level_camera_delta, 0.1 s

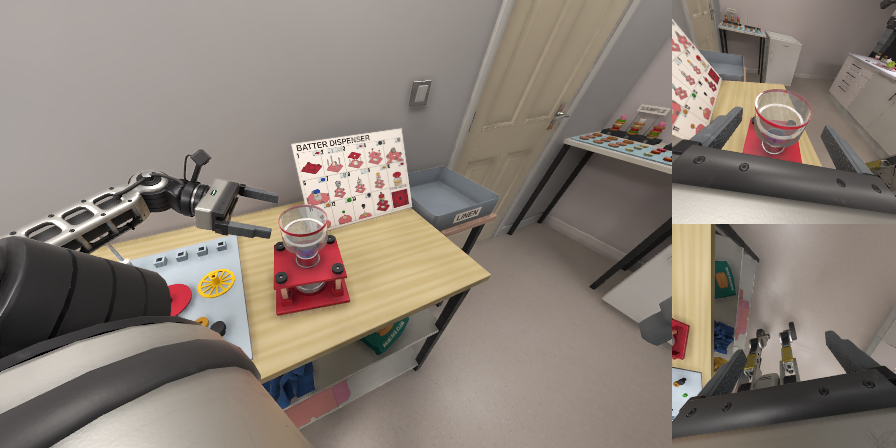R 338 201 60, 0 100 0, 78 0 -63, 110. L -140 279 378, 95 30 8, 8 0 -100, 110. Base. Head 39 39. Camera 530, 0 63 78, 100 0 0

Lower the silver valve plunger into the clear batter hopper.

R500500500 L487491498500500505500 B500500500
